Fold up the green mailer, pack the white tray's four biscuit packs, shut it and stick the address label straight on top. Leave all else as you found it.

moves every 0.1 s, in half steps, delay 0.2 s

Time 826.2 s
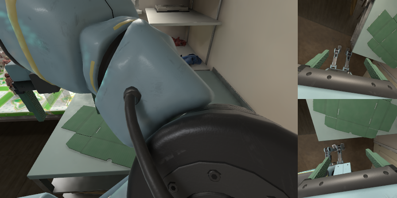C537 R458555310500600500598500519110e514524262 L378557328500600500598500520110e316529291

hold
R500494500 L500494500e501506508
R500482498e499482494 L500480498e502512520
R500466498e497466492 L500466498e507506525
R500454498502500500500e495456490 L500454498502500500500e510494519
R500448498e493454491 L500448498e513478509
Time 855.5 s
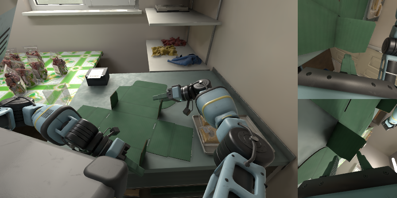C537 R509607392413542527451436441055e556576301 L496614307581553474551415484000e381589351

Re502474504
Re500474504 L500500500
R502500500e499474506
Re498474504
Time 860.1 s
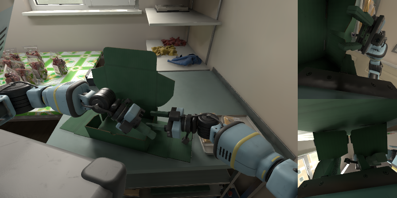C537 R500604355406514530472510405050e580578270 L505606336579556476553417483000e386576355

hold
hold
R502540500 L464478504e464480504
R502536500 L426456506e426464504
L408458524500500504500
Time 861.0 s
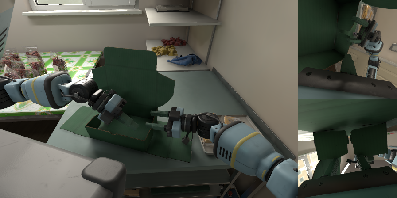C537 R500604355406515530472509405051e580577270 L485598342576561477558421482000e365568354

L410488558510500535500e463450490
L409492556510500535500e469452489
L407500554510500535500e466466487
L405510554512502535500e470472487
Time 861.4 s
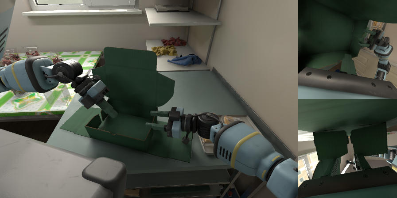C537 R500604355406515530472509405052e580577270 L464594353559579482575439477000e356558351

L407516554512502535500e477476488
L407522554510500535500e477482488
L407522552510500535500e477486488
L407522552512500533500e481490490
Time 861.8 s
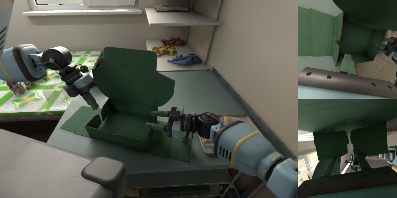C537 R500604355406515530472509405052e580577270 L443596364537592489588462472000e350553348

L409522552512500535500e481492490
L409522552512500535500e485492492
L411522552509500531500e483490490
L416542547506500519500
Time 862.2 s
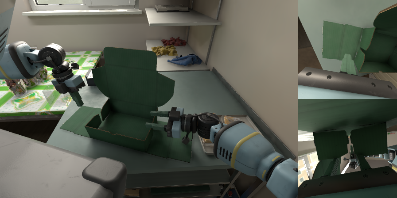C537 R500604355406515530472509405052e580577270 L422601374512599496595488470000e345551346

L430560542503500508500
L455584527
L479594514
L497572506
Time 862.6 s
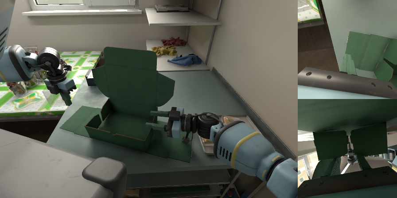C537 R500604355406515530472509405052e580577270 L405611383500600500595500470000e339556343

L502540504
L502518502
hold
hold
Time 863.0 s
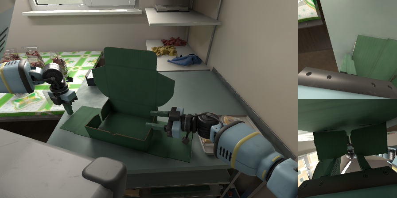C537 R500604355406515530472509405052e580577270 L403624384500600500595500470000e339560343

L508502495
L515500488
L517500490
L516500496
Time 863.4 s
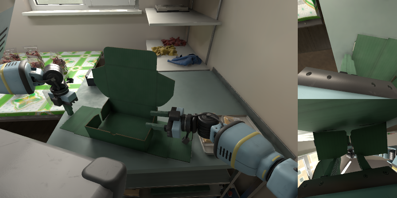C537 R500604355406515530472509405052e580577270 L404624383500600500595501470000e340560343

L516500496
hold
hold
L514488499
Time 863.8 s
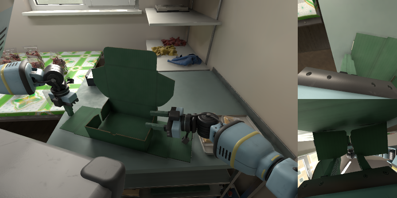C537 R500604356406515529472509405052e580577270 L404624382498600501596502471000e340560343

L514476499
L516472498
L518472498
L518472496e504482502
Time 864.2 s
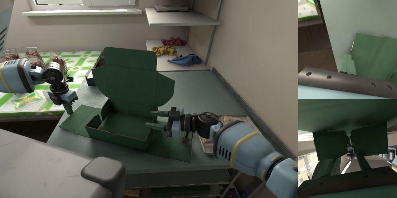C537 R500604356406515529472509405052e580577270 L405620382498600500596502471000e340559343

L520472496500500496500
L524470495
L528470495497500494500
L533470492495502486500
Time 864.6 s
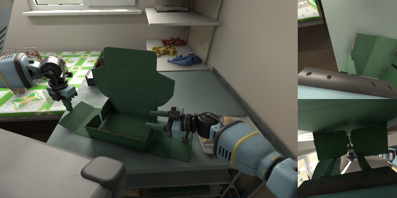C537 R500604356406515529472509405052e580577270 L407614381499600501596501471000e341555344

L537472492494502479500
L541480490492500477500
L541490490492500481500
L527498493495500488500
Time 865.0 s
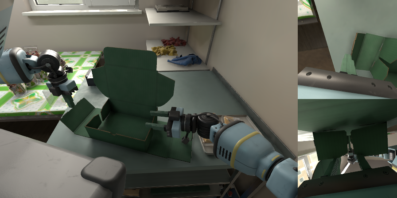C537 R500604356406515529472509405052e580577270 L413607380511599497595488471000e341555344

hold
L508508499
hold
hold
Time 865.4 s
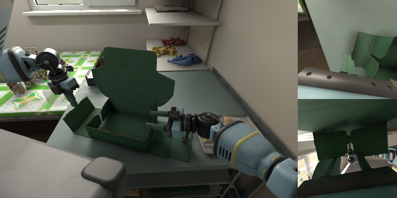C537 R500604356406515530472509405052e580577270 L416606379516599495594483471000e341555344

L504514500498502498540
L504518500498502496540
L504520502498500496540
L506514501500500496540
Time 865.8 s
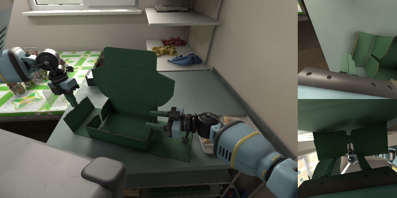C537 R500604356406515530472509405051e580577270 L416608378518598494594481471014e340556343

L504512502498500496527
L504516502498500496500
L506526501498500496500
L506536501
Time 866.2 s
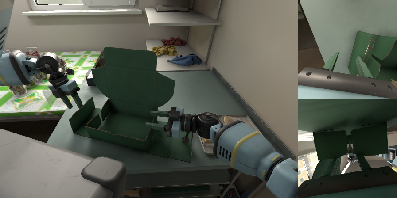C537 R500604356406515530472509405051e580577270 L417610378521598494593478472055e340558343

L506542501500500498500
L506542501500500498500
L504528502
L504510502498500498500
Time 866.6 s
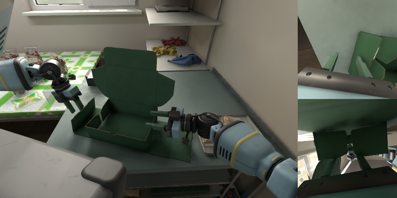C537 R500604356406515530472509405052e580577270 L417618378523597493593476472055e339561343

L514486499495500486500e491494495
L526468495491500475500
L537460492491502469500
L545464489488502467500
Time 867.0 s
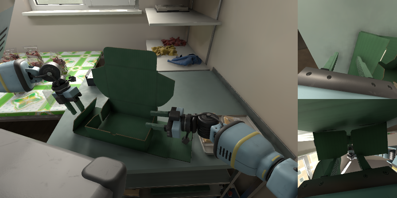C537 R500604356406515530472509405051e580577270 L420615377533594490590466473055e338561342

L551470487489500469500
L553478484491500471500
L557484484494500481500
L559488484495500492500
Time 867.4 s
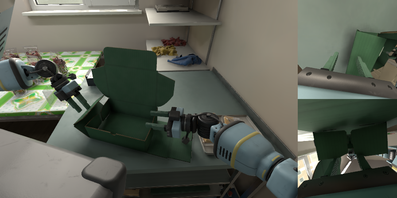C537 R500604356406515530472509405052e580577270 L430608374554583484579444475055e337564341

L561492484e532492521
L560494482500502502500
L558494482503502506500
L555496484501500506500
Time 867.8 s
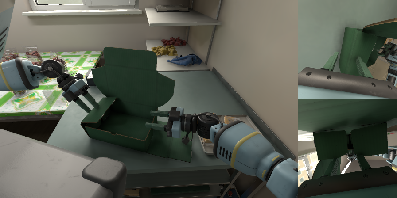C537 R500604356406515530472509405052e580577270 L443605371557580483577440476056e343563345

L533498492
L512500501
L502502504
hold
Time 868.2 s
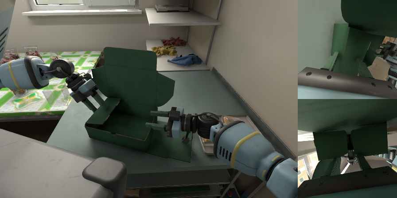C537 R500604355406515530472509405052e580577270 L450604368555582483578443476056e349562348

hold
hold
L505508506509500513500
L507512509521498524500
L509510511523498528500
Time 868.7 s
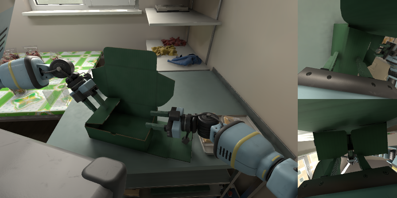C537 R500604355406515530472509405052e580577270 L450605368552584485580446474056e350561349

L507512511523496528500
L507516511525496528500e541466512
L507518513525496526500e539468510
L510522517528496519500
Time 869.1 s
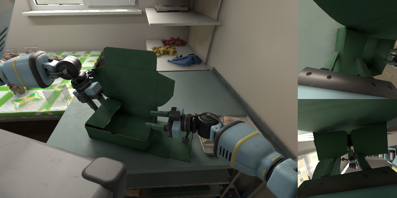C537 R500604355406515530472509405052e580577270 L451607370533594503590469469056e358554352

L508530519530494517500
L508532521530494517500
L508532519528494515500
L508536515521494512500
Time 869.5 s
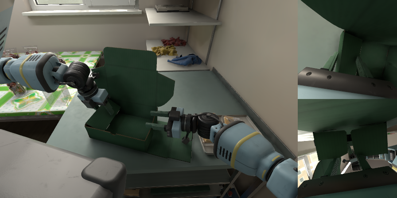C537 R500604355406515530472509405051e580577270 L453612373519595525594490468056e367551354

L505542512513496509500
L503530506505498506500
L502514504
hold
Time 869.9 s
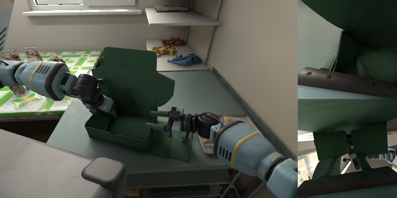C537 R500604355406515530472509405052e580577270 L453618375511593536596500470056e372552355

hold
L493506507500500500490
L483508510500498502490
L477506510500498504490
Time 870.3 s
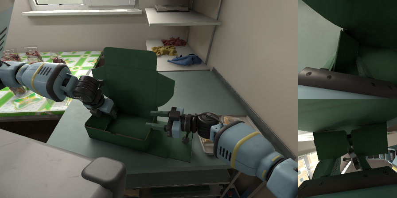C537 R500604355406515530472509405052e580577270 L453619375511592536596501470054e372552355

L473504513500498504460
L479502510500498502460
L487500509500498500468
hold
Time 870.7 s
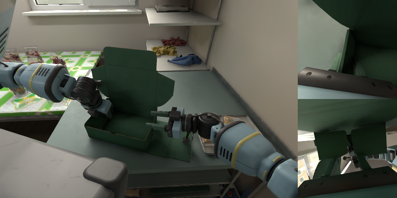C537 R501604355406515530471509405052e580577270 L448620377508593537596503472022e369552354

L508502501
hold
hold
hold
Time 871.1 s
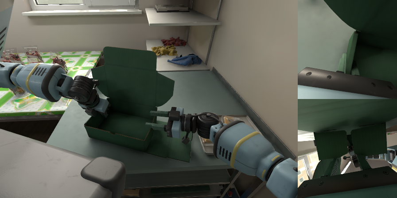C537 R500604356406515530472510405052e580577270 L447619377509593536596502472009e368552354

L498502504503502508510
L491504507503504514506
L491508507503502512500
L493514507
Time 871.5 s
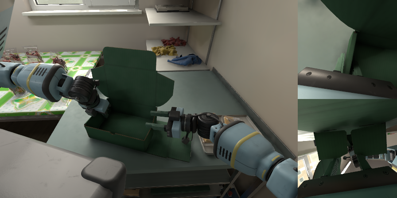C537 R500604355406515530472510405052e580577270 L447620377506593537595506470016e369552354

L495524507
L494532505
L494540505
L494546505e502512502
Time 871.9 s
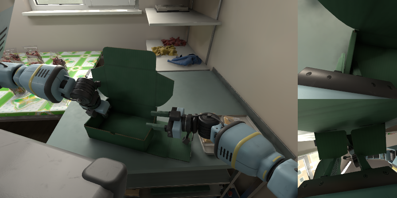C537 R501604355406515530471510405052e580577270 L446621377504592538595508471015e370553354

L494544505
hold
hold
R506494499497498492460 L495522507502500502485
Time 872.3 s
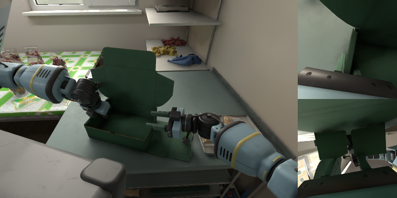C537 R501604355406515530471509405051e580577270 L446622377504593537595508471015e370552354

R514458497501498486460 L495504509504500500500
R525448491513494470460 L499500508503498494500
R539468486523488453463e514430482 L504500504503498492500
R546492483526484445500e509434489 L504504500506500495500
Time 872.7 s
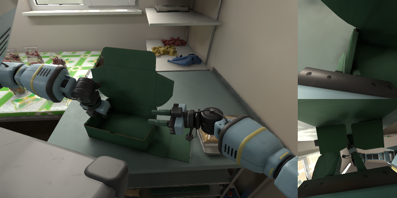C537 R504597354408525529475516405022e582570268 L447622378507594535596504471010e368552354

R546504483526480445500e505446489
R546512483526476445500 L500504500504500502500
R547514485525474447500
R546516483521470448500
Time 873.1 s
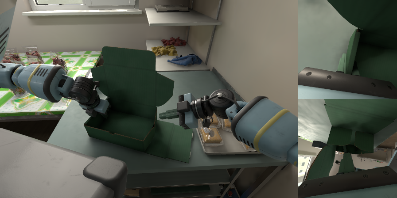C537 R514597350421556525501542409000e583558265 L447621377509593535596501471009e367553354

R544514483517466448500
R544516483515464448500
R544516483513464448500e495468509 L498506500
R544514481509460451500e491470511 L490506503
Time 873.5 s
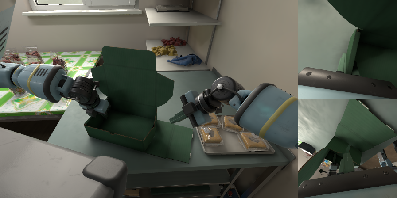C537 R524600347442580517541547421000e583552265 L447621377509593535596501471009e367553354

R542516481505458451500e490472515 L481506506
R541522484501456452500 L477506508
R537526486499456454500 L477504510
R533538486495454456500 L475506511
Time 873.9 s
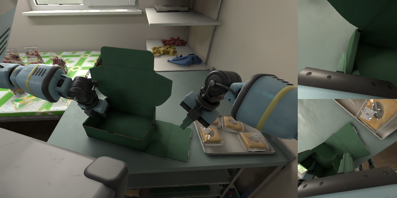C537 R534603343472595509577528443000e581545268 L444621378509593535596501472009e365553353

R527546491492456459500 L477504510
R519570494493472473500
R512588495497488488500e496526519 L494506503
R508570497500496496500e497520510
